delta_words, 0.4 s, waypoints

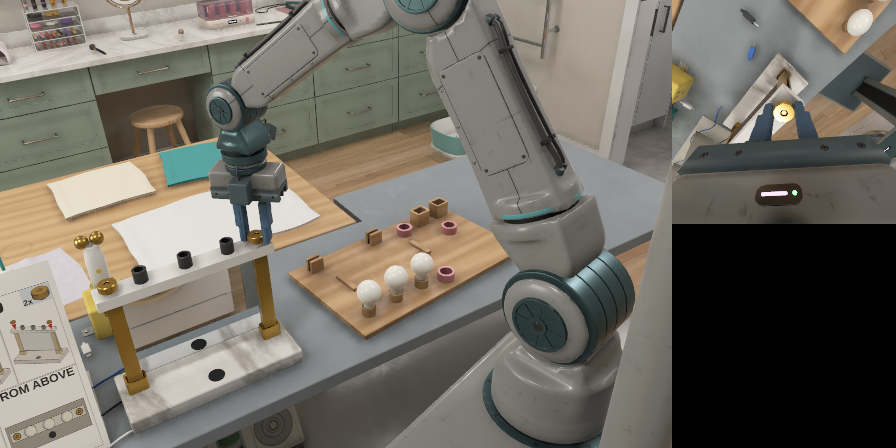R -159 518 845, 0 100 0, 97 0 -22, 27. Camera 759, -3 51 86, 100 5 0

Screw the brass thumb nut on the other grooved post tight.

R down 2 near 1 cw 28 close 6
